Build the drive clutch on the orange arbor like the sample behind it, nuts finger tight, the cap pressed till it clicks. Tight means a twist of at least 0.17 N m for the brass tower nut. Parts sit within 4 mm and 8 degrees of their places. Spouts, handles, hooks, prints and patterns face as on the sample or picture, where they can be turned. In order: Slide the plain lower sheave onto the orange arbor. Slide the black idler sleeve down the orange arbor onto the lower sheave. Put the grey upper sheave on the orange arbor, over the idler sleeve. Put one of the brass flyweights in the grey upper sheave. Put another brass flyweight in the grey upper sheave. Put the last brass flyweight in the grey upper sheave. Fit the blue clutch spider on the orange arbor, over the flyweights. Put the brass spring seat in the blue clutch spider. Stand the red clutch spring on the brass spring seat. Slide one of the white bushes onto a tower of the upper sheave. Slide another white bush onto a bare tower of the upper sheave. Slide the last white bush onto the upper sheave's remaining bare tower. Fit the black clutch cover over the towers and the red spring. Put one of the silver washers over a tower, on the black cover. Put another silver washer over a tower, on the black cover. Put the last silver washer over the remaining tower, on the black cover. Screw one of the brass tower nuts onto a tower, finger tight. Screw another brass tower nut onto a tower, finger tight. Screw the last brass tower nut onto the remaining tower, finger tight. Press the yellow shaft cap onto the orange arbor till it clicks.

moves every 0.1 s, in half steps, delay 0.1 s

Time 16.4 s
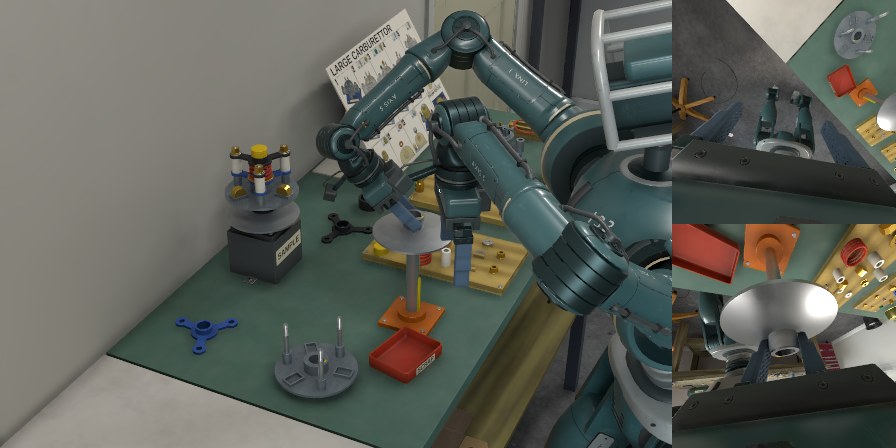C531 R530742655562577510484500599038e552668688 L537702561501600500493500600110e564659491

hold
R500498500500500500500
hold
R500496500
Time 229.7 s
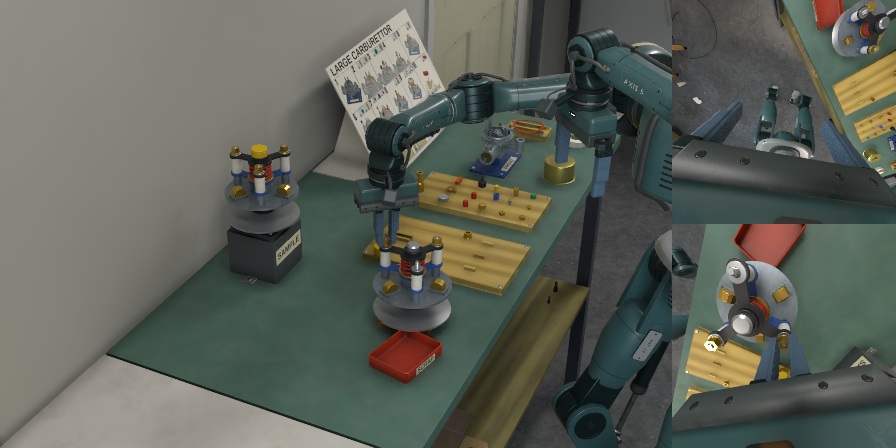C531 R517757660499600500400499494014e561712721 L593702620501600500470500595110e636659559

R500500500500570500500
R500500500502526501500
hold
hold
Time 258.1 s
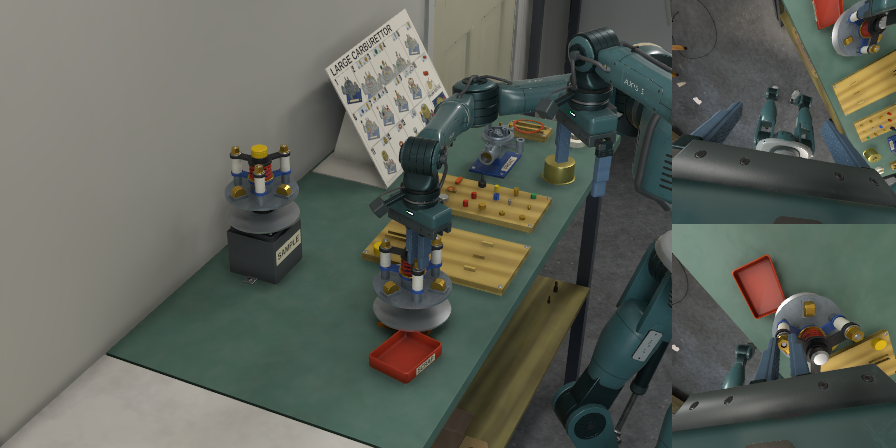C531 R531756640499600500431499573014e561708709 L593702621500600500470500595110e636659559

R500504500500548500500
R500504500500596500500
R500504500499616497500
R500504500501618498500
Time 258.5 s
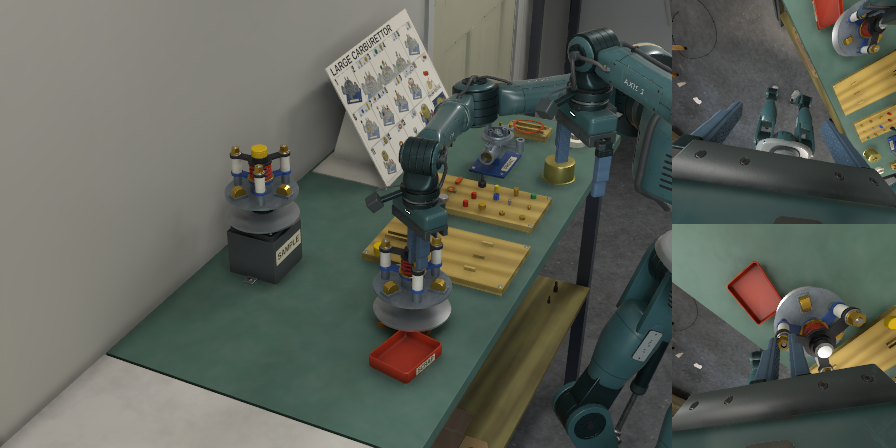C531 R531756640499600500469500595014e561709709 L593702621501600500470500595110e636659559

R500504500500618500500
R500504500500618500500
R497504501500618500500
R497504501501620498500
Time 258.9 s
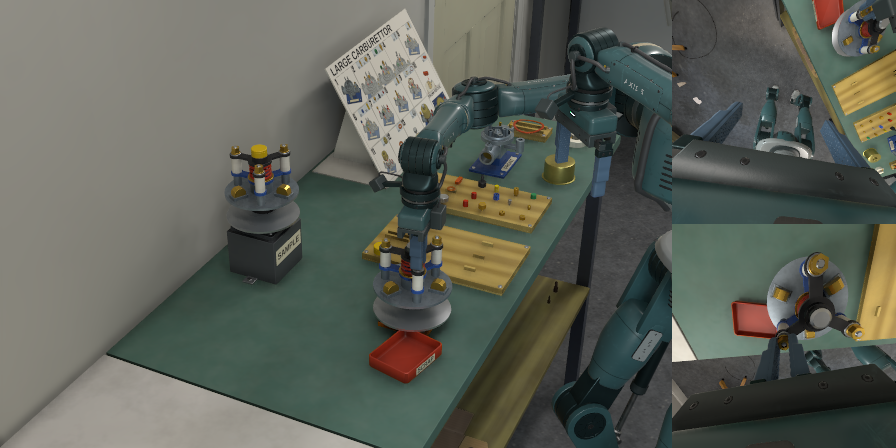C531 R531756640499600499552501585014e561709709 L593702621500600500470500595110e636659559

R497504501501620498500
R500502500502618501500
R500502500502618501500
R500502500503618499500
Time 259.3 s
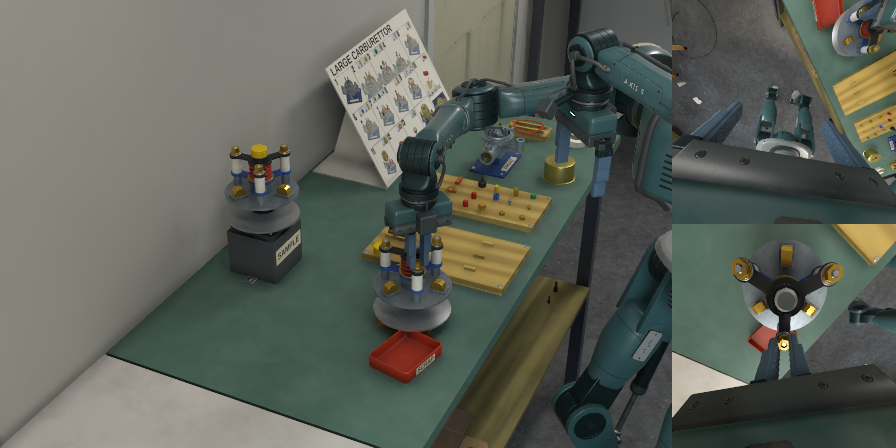C531 R531756640499600499599501515014e562710709 L593702621501600500470500595110e636659559

R498502499503618499500
R498502499503616499500
R500502500500616500500
R500502500500618500500
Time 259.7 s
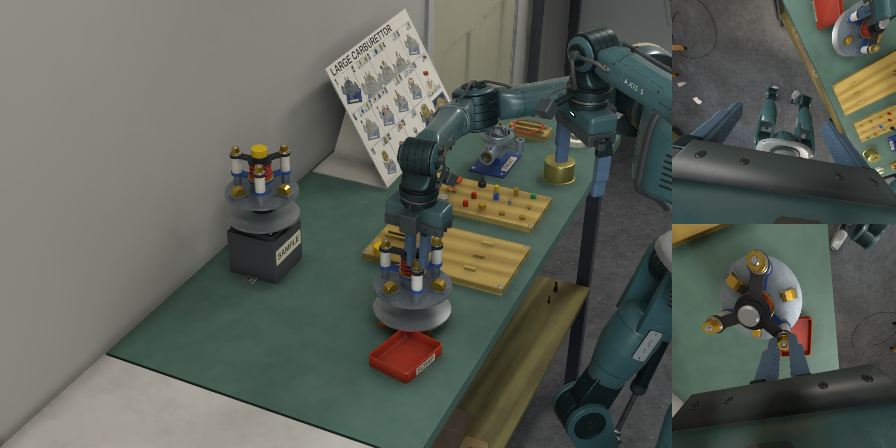C531 R530757640499600500575500434014e562711709 L593702621501600500470500595110e636659559

R498502499501618498500
R498502499503616499500
R498502499502616501500
R500502500502616501500
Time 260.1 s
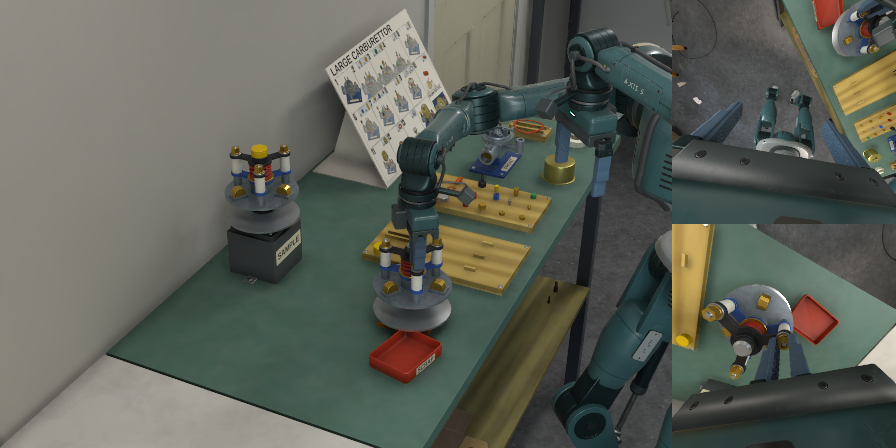C531 R530757640499600500498500400014e562712708 L593702621501600500470500595110e636659559

R498500499501618498500
R498500499501618498500
R498500499502616501500e502514492
R500500500502616501500
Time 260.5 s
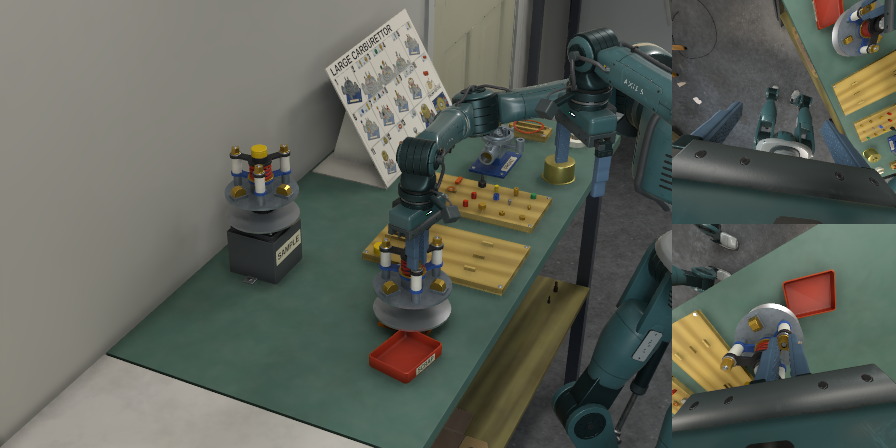C531 R530757640499600499423499437014e562714708 L593702621501600500470500595110e636659559

R500500500501618498500
R500500500501608498500
R500500500503568499500
R500500500503526499500
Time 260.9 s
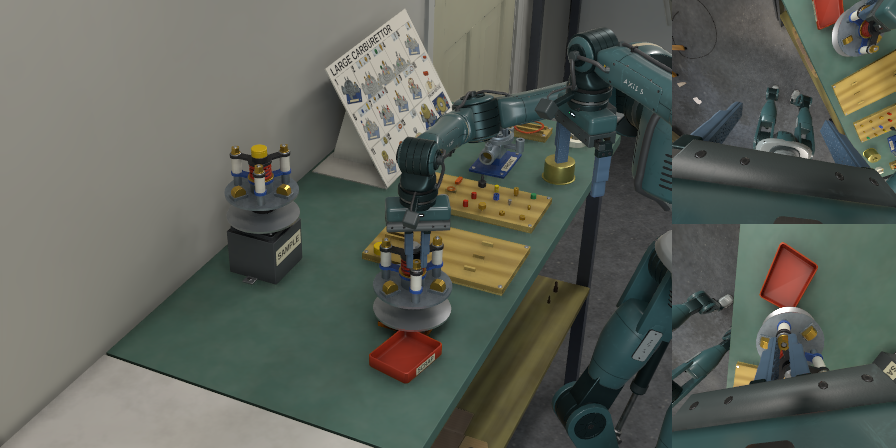C531 R530757640499600499401499511014e562716707 L593702620501600500470500595110e636659559

hold
hold
R500500500500500500510
R500500500500500500509
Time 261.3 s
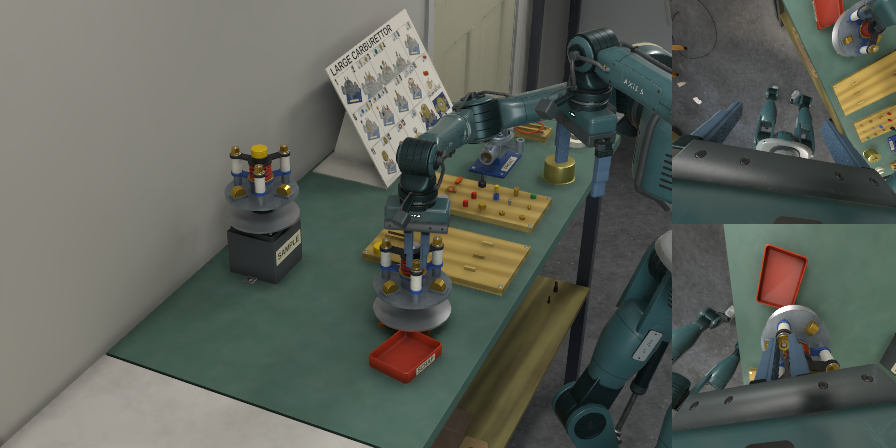C531 R530757640499600500401499516014e562716707 L593702620501600500470500595110e636659559

hold
hold
R500500500500492500500
R500500500500452500500
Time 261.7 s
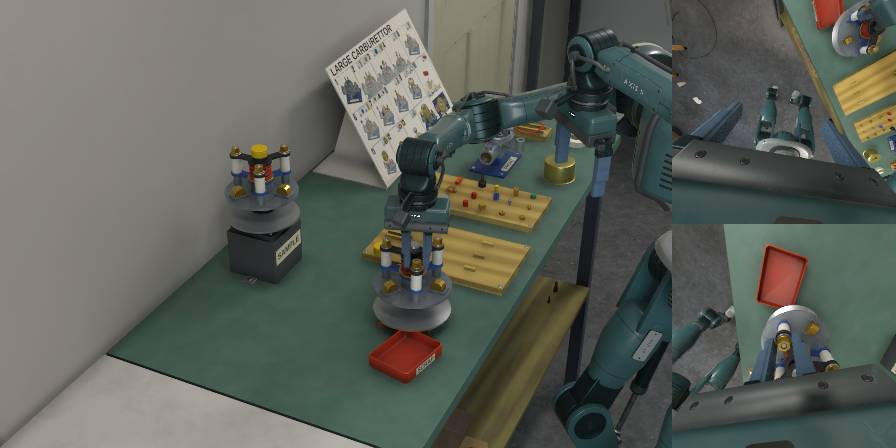C531 R530757640499600500401500516023e562716707 L593702620501600500470500595110e636659559

R500500500500408500500
R500500500500386500500
R500500500500382500500
R500500500499382502500
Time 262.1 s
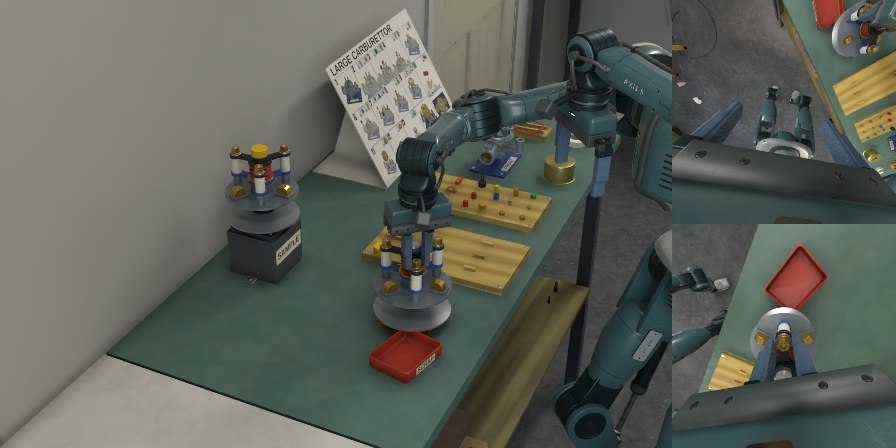C531 R530757639500600500413500451023e562714707 L593702620501600500470500595110e636659559

R500500500499382502500
R502500501500382500500
R500500500500382500500
R500500500500384500500
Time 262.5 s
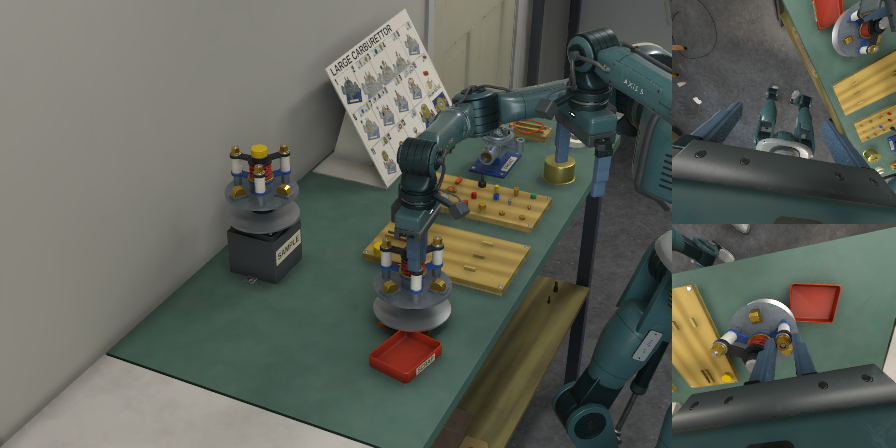C531 R530757640499600500481500402023e562712708 L593702620501600500470500595110e636659559

R500500500500382500500
R500500500500382500500
R499500502499382502500
R500500500500382500500
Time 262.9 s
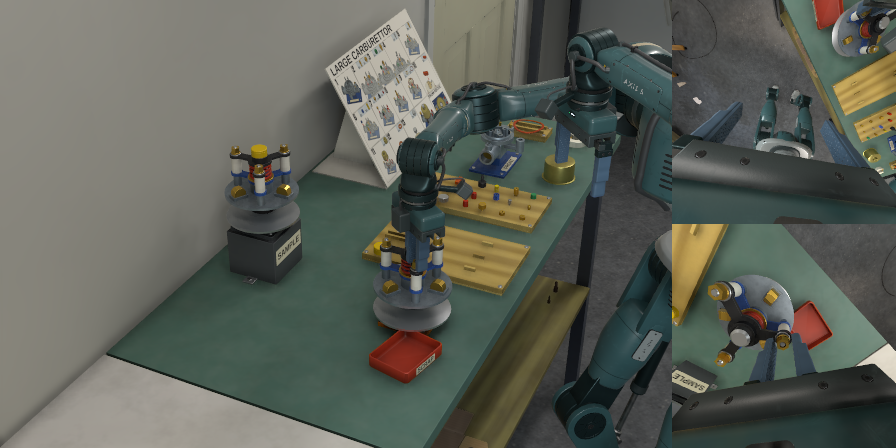C531 R530757640499600500563501423023e562711708 L593702620501600500470500595110e636659559

R500500500500382500500
R500500500500382500500
R499500502500382500500
R500498500500382500500
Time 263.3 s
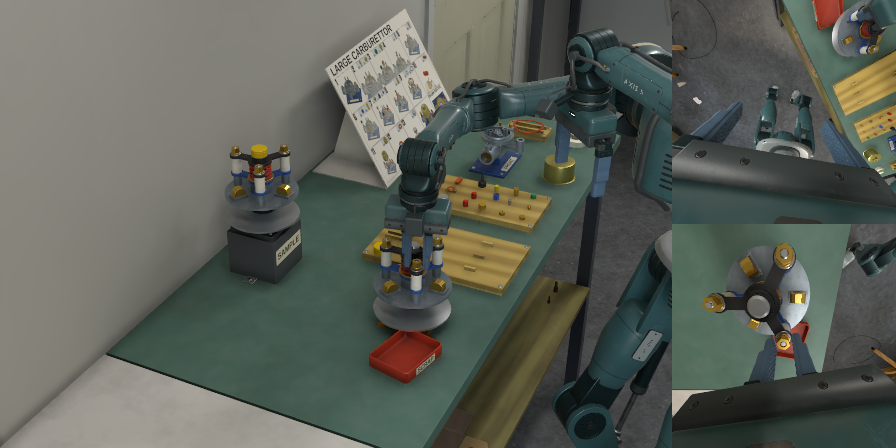C531 R530757640499600500600501499023e562709708 L593702620501600500470500595110e636659559

R500498500498382499500
R500500500498382499500
R498502499500384500500
R498500499500384500500
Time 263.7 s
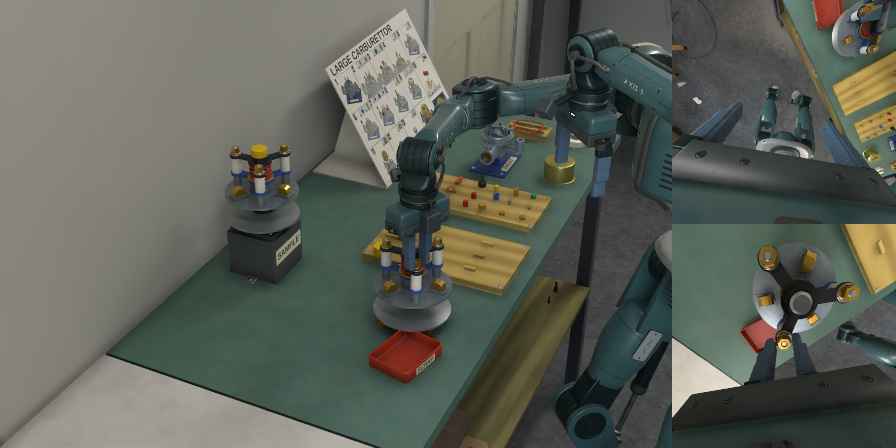C531 R530757640499600500565501576023e561708708 L593702620501600500470500595110e636659559

R501500498500382500500
R500500500500382500500
R500500500500390500500
R500500500500430500500
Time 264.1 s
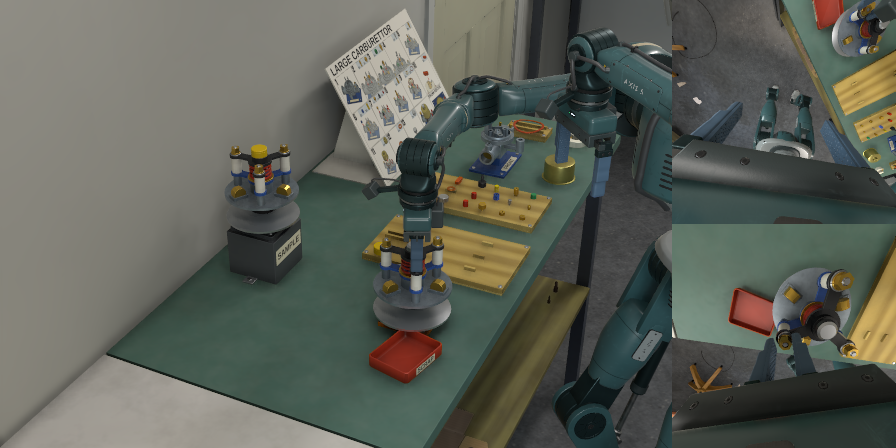C531 R530757640500600500485500599023e561707708 L593702620501600500470500595110e636659559

R500500500500474500500
hold
hold
R500500500500500500485
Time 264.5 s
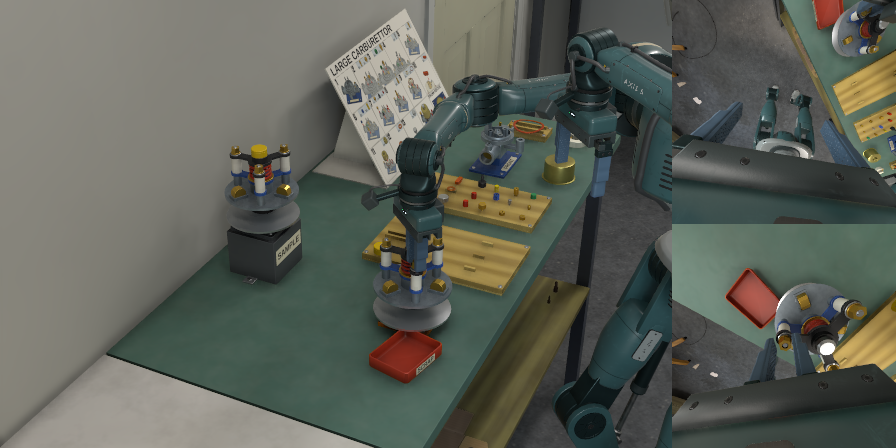C531 R530757640500600500464500593023e561707708 L593702620501600500470500595110e636659559

hold
hold
hold
R501500498500508500500
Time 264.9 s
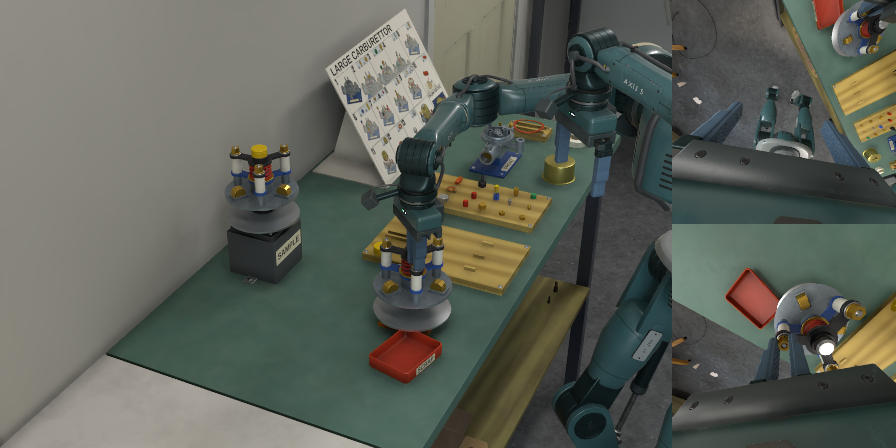C531 R530757640500600500464500593014e561707708 L593702621501600500470500595110e636659559

R501500498500550500500
R500500500500594500500
R500500500500614500500
R500500500502616501500
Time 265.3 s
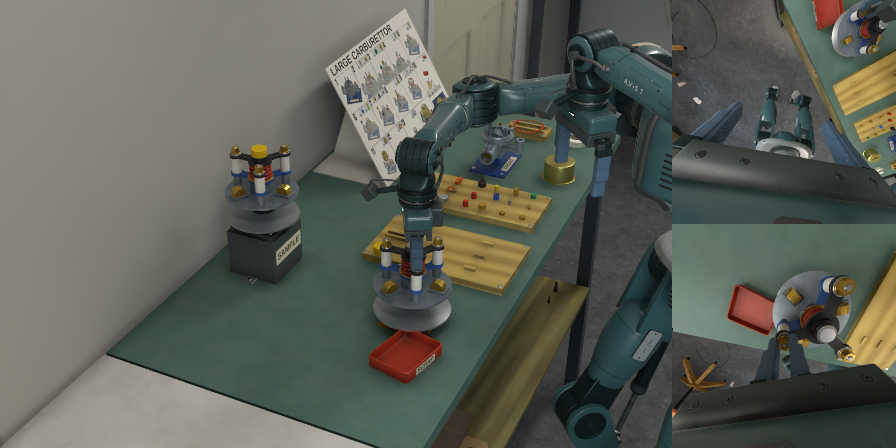C531 R530757640500600499520501598014e561708709 L593702621501600500470500595110e636659559

R500500500502618501500
R501500498502618501500
R501500498502618501500e501508498
R501500498502618501500
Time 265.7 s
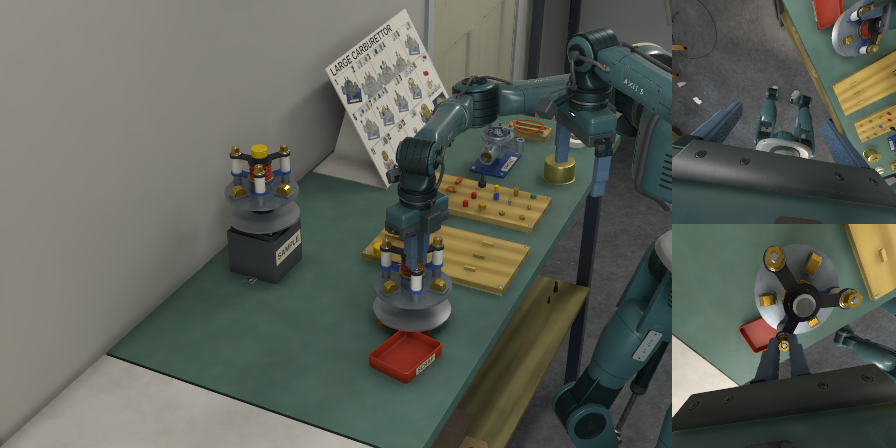C531 R530757640499600499588501547014e561709709 L593702621501600500470500595110e636659559

R501500498501618498500
R501500498501618498500
R501500498502618501500
R501500498502618501500
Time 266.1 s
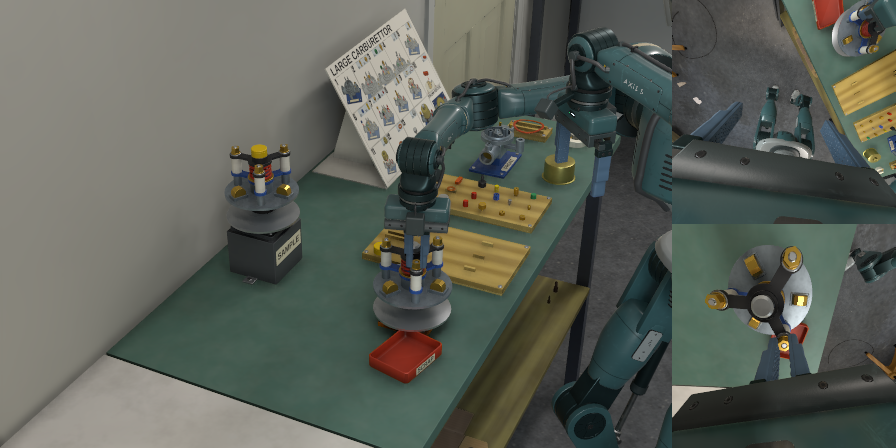C531 R530757640499600500593501463014e562710709 L593702621501600500470500595110e636659559

R501500498500618500500
R501500498500618500500
R499500497501620498500e503514495
R499500497501618498500
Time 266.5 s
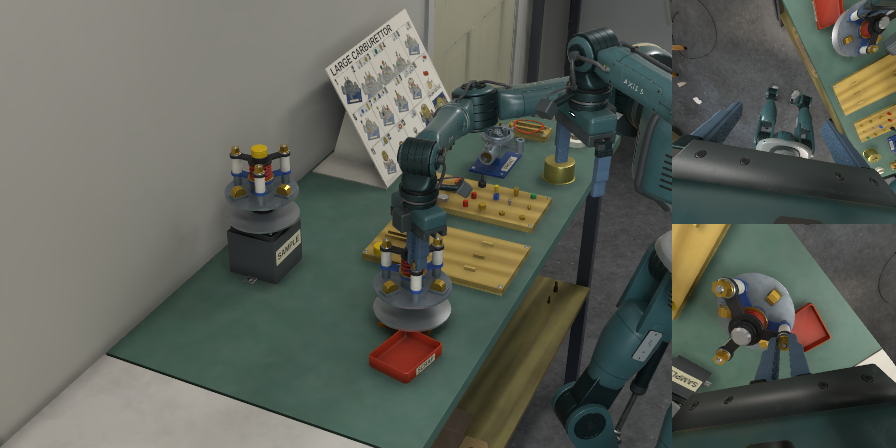C531 R530757640500600499531499405014e562712708 L593702621501600500470500595110e636659559

R501500498502618501500
R501500498502618501500
R498500499503618499500
R498500499501618498500
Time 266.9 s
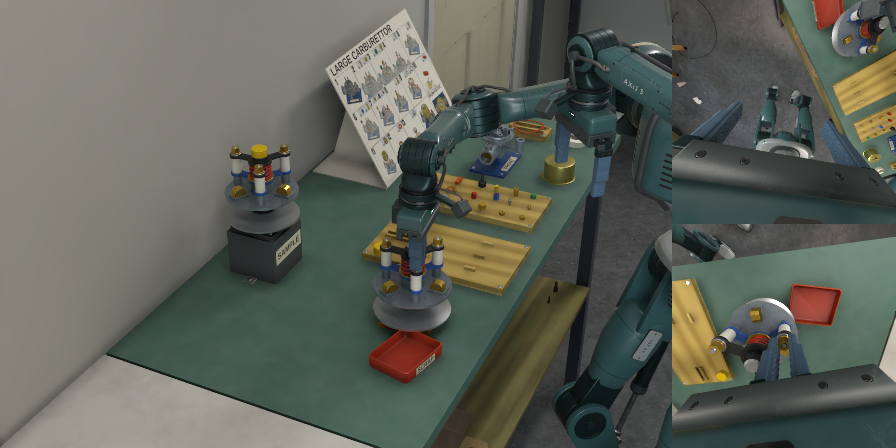C531 R530757639499600499447499415014e562713708 L593702621501600500470500595110e636659559

R500500500501618498500
R500500500503618499500
R500500500503620499500
R500500500501610498500
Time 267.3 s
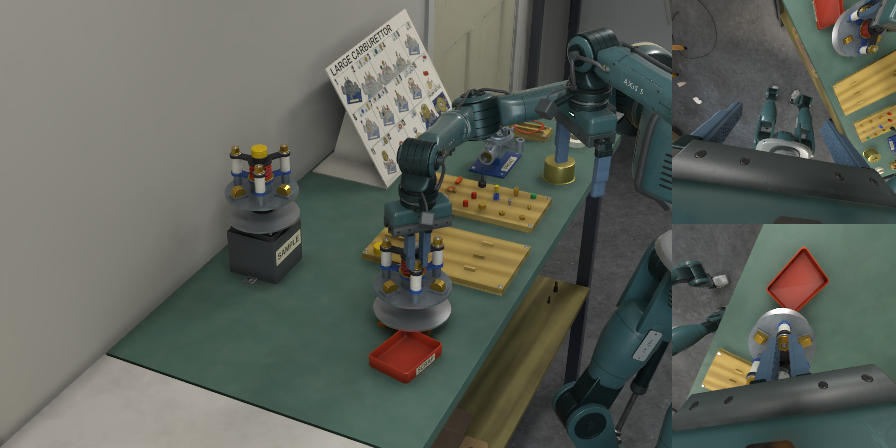C531 R530757639499600499401499487014e562715707 L593702620501600500470500595110e636659559

R500500500501570498500
hold
hold
hold
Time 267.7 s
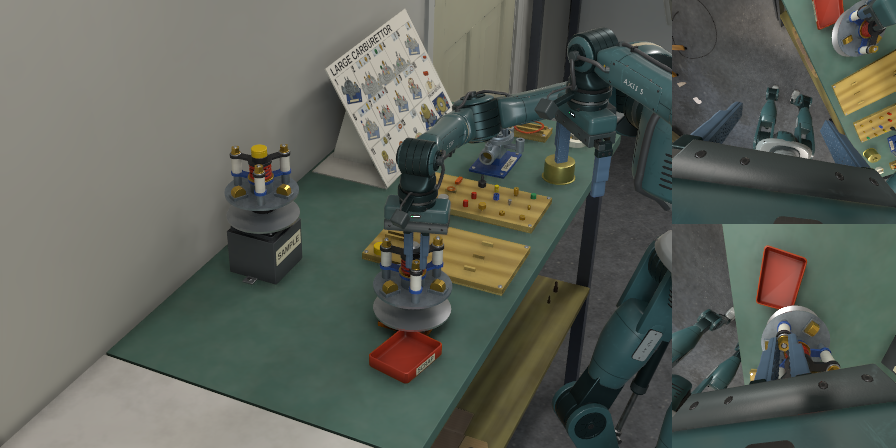C531 R530757639499600499402499518014e562716707 L593702620501600500470500595110e636659559

R500500500502500501510
R500500500502500501509
hold
R500500500501500498500
hold
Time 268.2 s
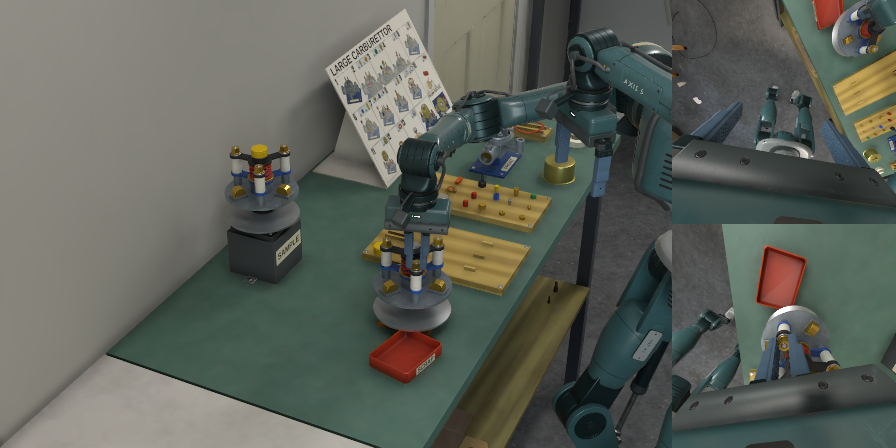C531 R530757639499600500402499518022e562716707 L593702620501600500470500595110e636659559

hold
R500500500500474500500
R500500500500428500500
R502500501500394500500
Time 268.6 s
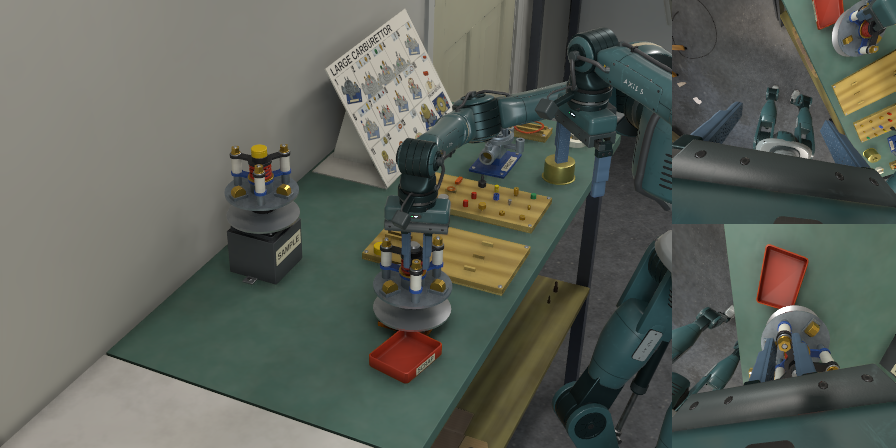C531 R530757639500600500400500503023e562715707 L593702620501600500470500595110e636659559

R502500501500384500500
R502500501499382502500
R502498501499382502500
R502500501500382500500
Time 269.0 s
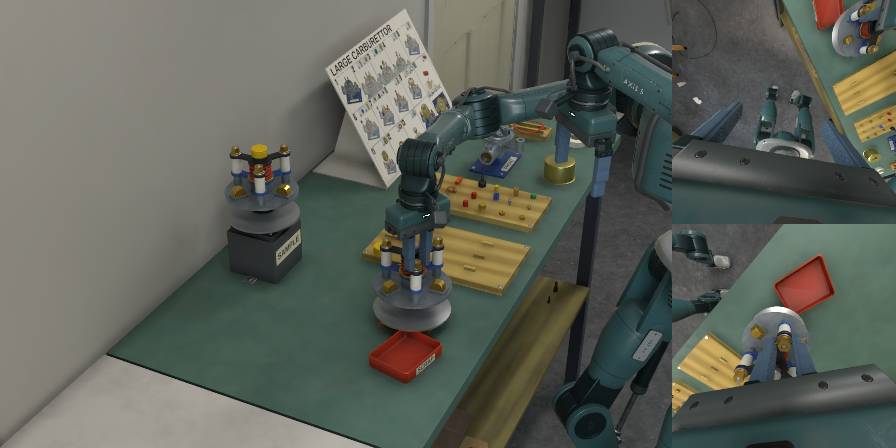C531 R530757639499600500432499427023e562713708 L593702620501600500470500595110e636659559

R499500502500382500500
R499500502500384500500
R501500503500382500500
R500500500500382500500
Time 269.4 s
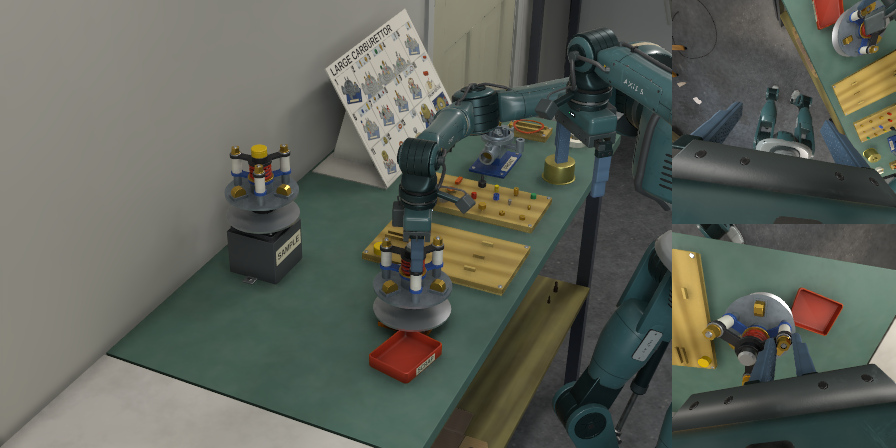C531 R530757640499600500512500401023e562711708 L593702620501600500470500595110e636659559

R499500502500382500500
R499500502500382500500
R499500502500382500500
R498500499500382500500
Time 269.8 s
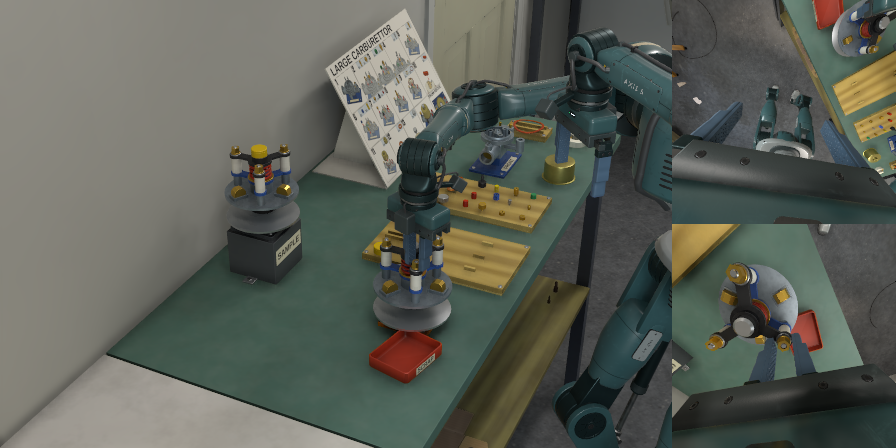C531 R530757640499600500584501446023e562710709 L593702620501600500470500595110e636659559

R498500499498384499500
R498500499498382499500
R497500501499382502500
R498500499499382502500
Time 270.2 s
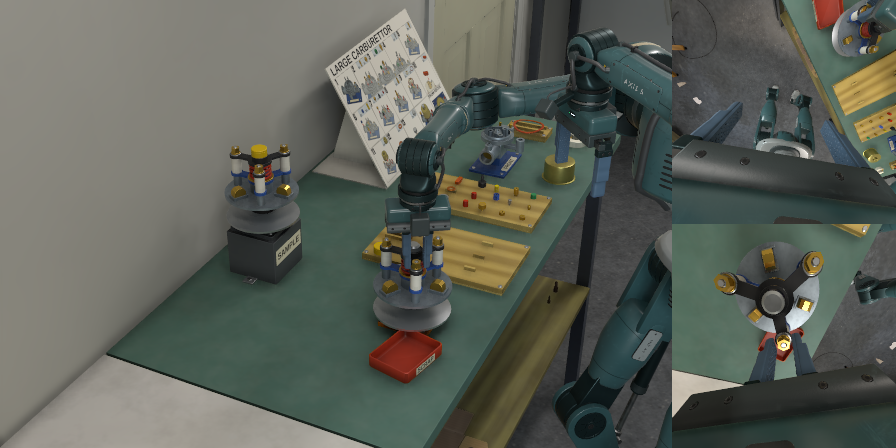C531 R530757640500600500596500529023e561709709 L593702620501600500470500595110e636659559

R500500500500382500500
R500500500500384500500
R501500498500382500500
R501500498500382500500
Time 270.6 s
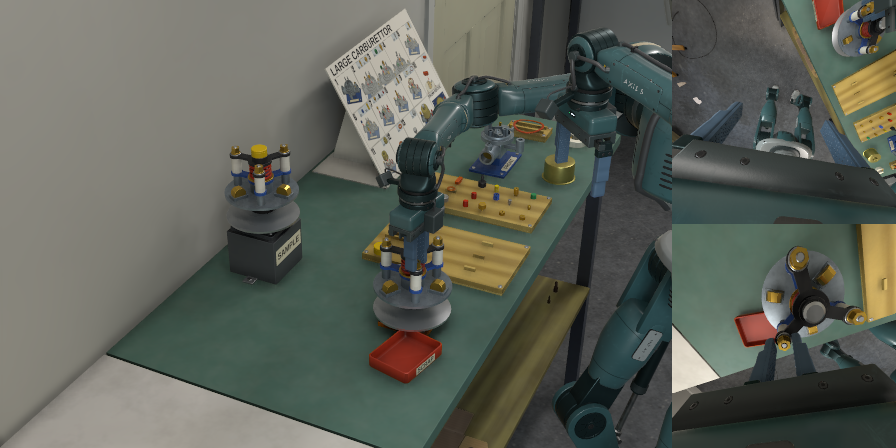C531 R530757640499600500539501592023e561708709 L593702620501600500470500595110e636659559

R499500497500382500500
R498500499500408500500
R500498500500454500500
hold
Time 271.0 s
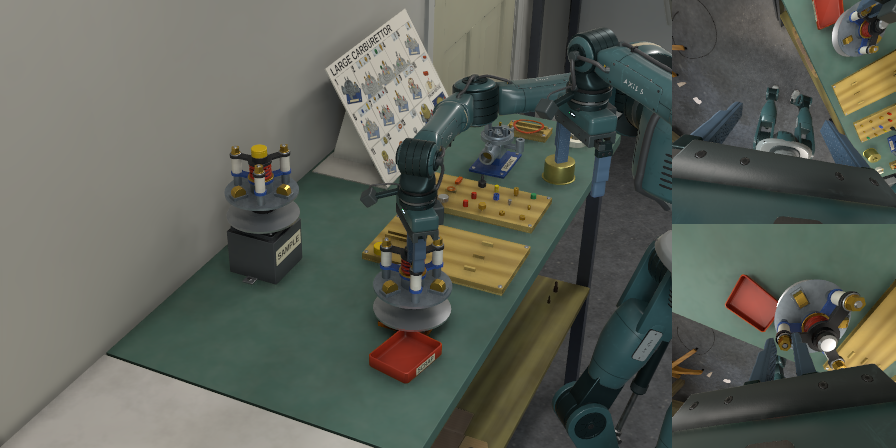C531 R530757640499600500467500595023e561707708 L593702620501600500470500595110e636659559

R500500500
hold
R500500500500502500485
R500500500
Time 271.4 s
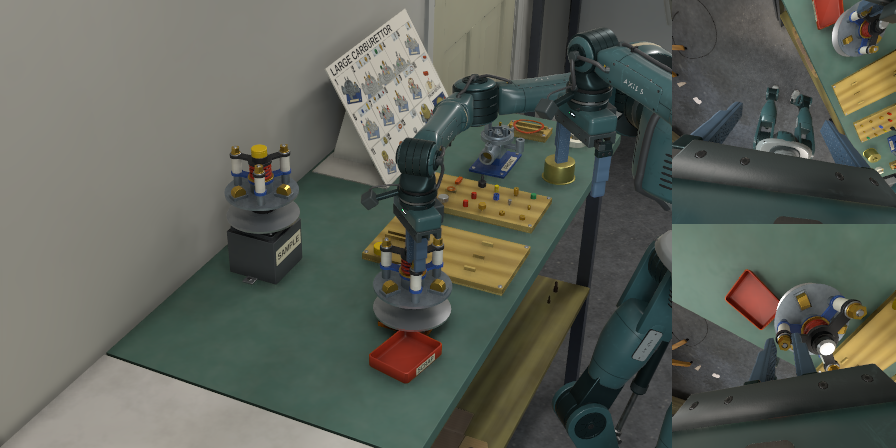C531 R530757640499600500466500594022e561707708 L593702620501600500470500595110e636659559

R500500500500500500500
hold
hold
hold
R500500500500526500500
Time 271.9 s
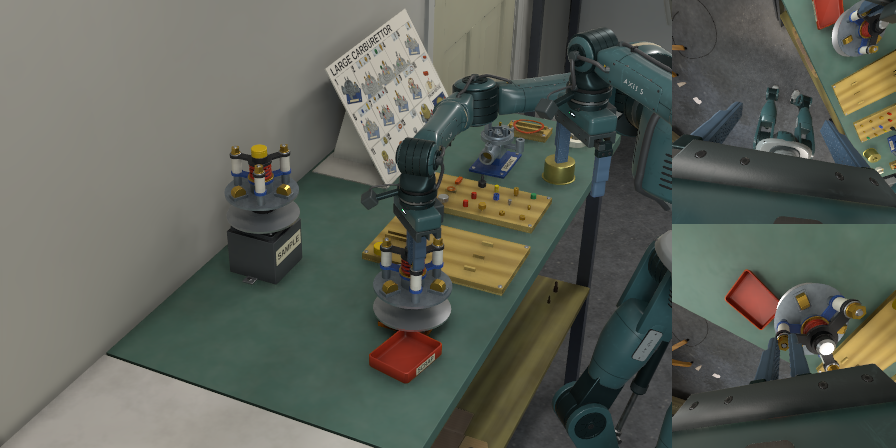C531 R530757640499600500466500594014e561707709 L593702621501600500470500595110e636659559

R500500500500572500500
R500500500500606500500
R500500500502616501500
R500500500502618501500
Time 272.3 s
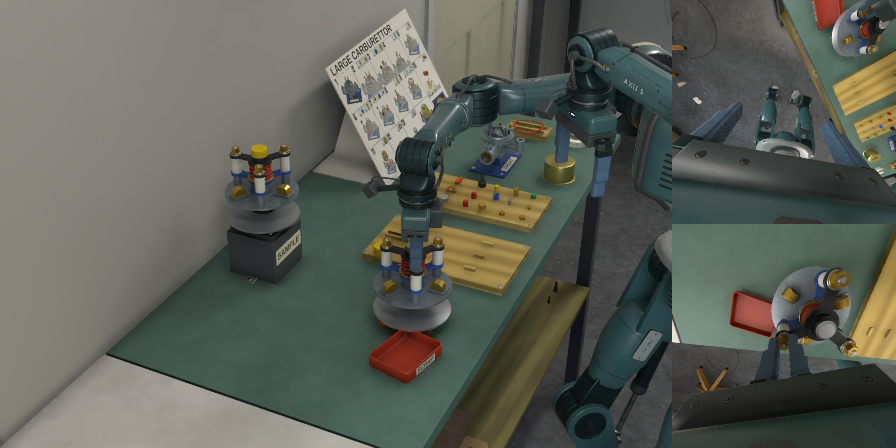C531 R530757640500600499532501595014e561708709 L593702621501600500470500595110e636659559

R500500500502618501500e501510498
R500500500500618500500
R501500498501618498500
R501500498503616499500
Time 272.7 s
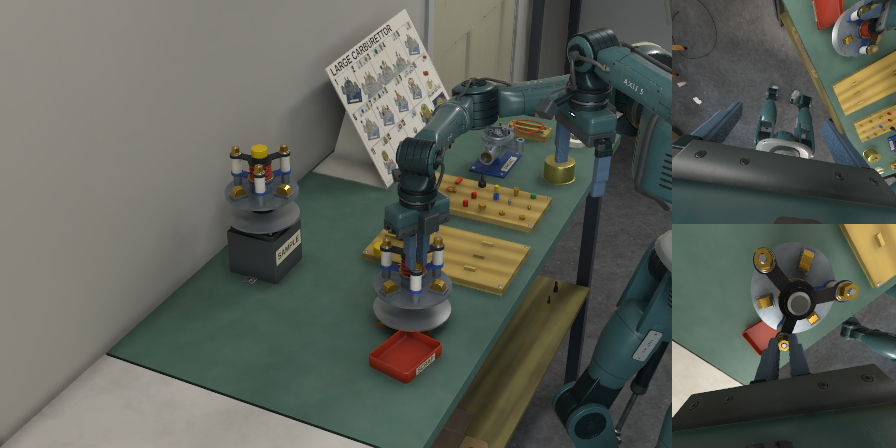C531 R530757640500600499593501536014e562710709 L593702621501600500470500595110e636659559

R501500498502618501500
R501500498502618501500
R501500498500618500500
R501500498500618500500
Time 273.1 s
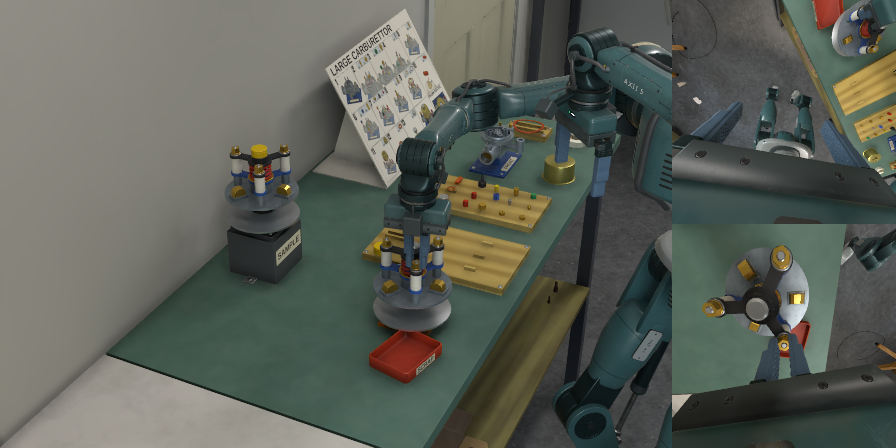C531 R530757640499600500588500452014e562710709 L593702621501600500470500595110e636659559

R501500498500618500500
R501500498502618501500
R501500498503618499500
R499500497503618499500
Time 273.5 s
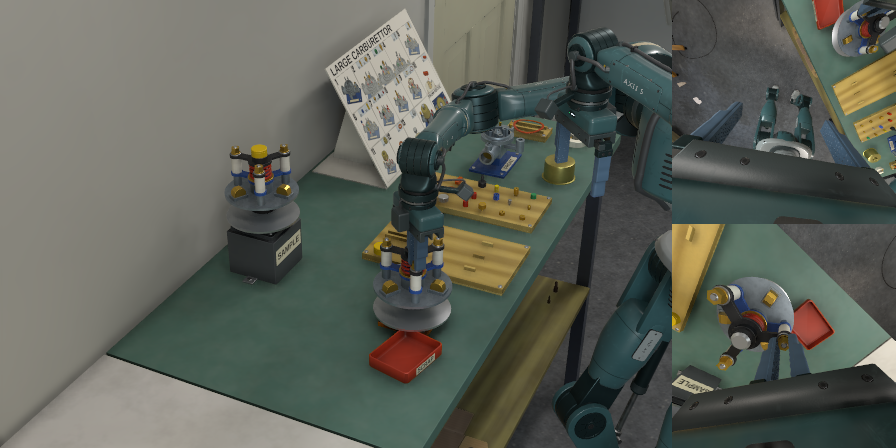C531 R530757640499600499519500402014e562711708 L593702621501600500470500595110e636659559

R498500499500618500500
R500500500500618500500e500514496
R500500500503618499500
R501500498503618499500
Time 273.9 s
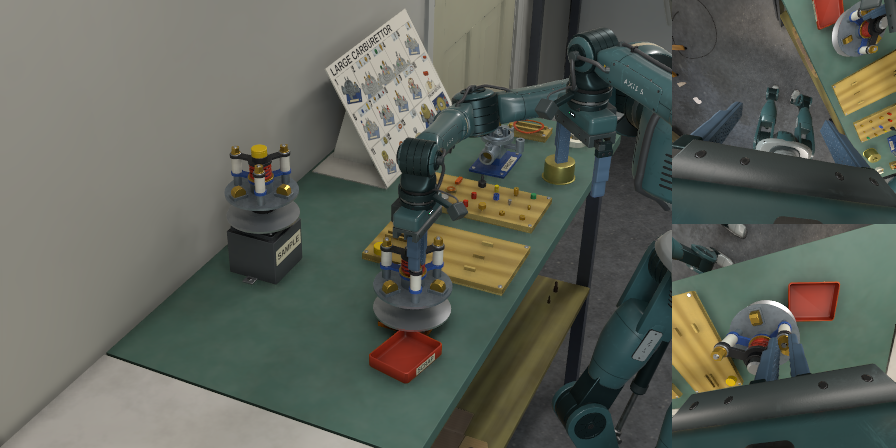C531 R530757640499600499437499422014e562714708 L593702620501600500470500595110e636659559

R500500500503618499500
R500500500503616499500
R500500500501616498500
R500500500500592500500
